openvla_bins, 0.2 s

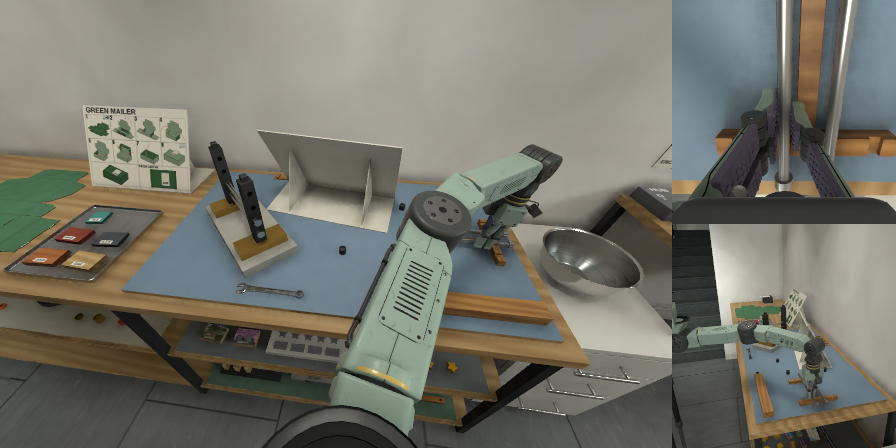R 423 48 736, -11 74 66, 13 -65 75, 10. Base. Camera 560, 0 -75 -66

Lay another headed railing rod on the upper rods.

127 118 119 128 128 128 0 128 128 128
